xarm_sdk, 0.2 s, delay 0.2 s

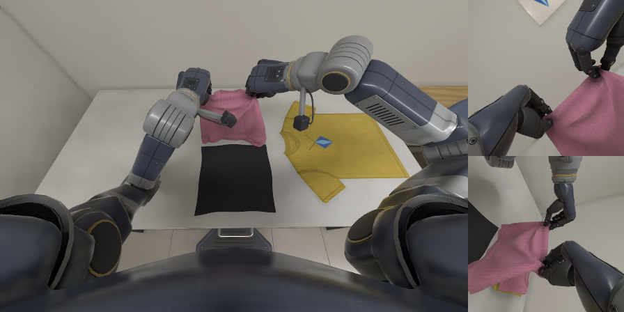R 500 -78 1091, 59 0 -81, 19 97 15, 0, tips 20 46 124, 20 63 126, 5 55 127, -12 50 122, -28 52 109. L 501 78 1091, 58 0 -81, -80 14 -58, 0, tips 14 -35 124, 22 -50 126, 2 -49 126, -13 -47 122, -28 -49 109. Base. Head 0 60. Camera 104 -6 1409, 49 0 -87, 0 -100 0
right.set_servo_cartesian([500.1, -78.4, 1091.2, 169.7, 34.6, 162.8])
right.set_gripper_position(0)
right.move_thumb(19.7, 46.2, 124.1)
right.move_index(20.4, 62.9, 126.1)
right.move_middle(4.6, 54.7, 127.0)
right.move_ring(-12.5, 50.3, 121.8)
right.move_little(-27.6, 51.8, 109.1)
left.set_servo_cartesian([500.5, 77.9, 1091.2, -144.6, 4.8, -96.5])
left.set_gripper_position(0)
left.move_thumb(13.9, -34.9, 123.9)
left.move_index(22.1, -50.1, 125.6)
left.move_middle(1.6, -49.5, 126.3)
left.move_ring(-12.7, -46.8, 121.6)
left.move_little(-28.0, -49.2, 109.0)
base.move(0.0, 0.0, 0.0)
head.move(-0.1, 60.1)

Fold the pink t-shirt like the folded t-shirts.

right.set_servo_cartesian([497.3, -74.9, 1092.9, 170.0, 34.8, 162.8])
right.move_thumb(19.9, 79.1, 105.0)
right.move_index(19.9, 41.6, 117.8)
right.move_middle(4.6, 40.7, 119.6)
right.move_little(-27.5, 51.8, 109.1)
left.set_servo_cartesian([497.7, 81.7, 1092.5, -144.4, 4.5, -96.5])
left.move_thumb(19.8, -70.0, 107.1)
left.move_index(18.3, -28.8, 114.8)
left.move_middle(5.5, -37.3, 119.4)
left.move_little(-27.9, -49.2, 109.0)
base.move(-35.4, 56.8, 0.1)
head.move(0.0, 59.9)
